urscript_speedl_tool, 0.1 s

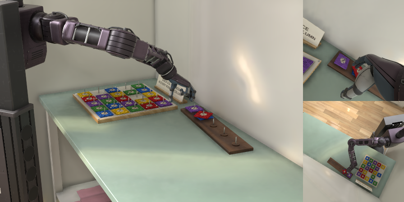R 108 636 1770, -1 100 2, 98 0 20, 69, tips 13 -2 104, 20 80 105, 6 80 105, -9 34 55, -18 33 50. Base. Camera 717, 0 34 94, 100 1 0

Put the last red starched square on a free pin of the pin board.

speedl(in_tool([-0.053, 0.079, 0.002, 0.01, 0.02, 0.69]), a=5)
rq_move(37)
set_thumb([0.000, 0.000, 0.000])
set_index([0.000, 0.000, 0.000])
set_middle([0.000, 0.000, 0.000])
set_ring([0.000, 0.000, 0.000])
set_little([0.000, 0.000, 0.000])
set_base([0.000, 0.000, 0.00])
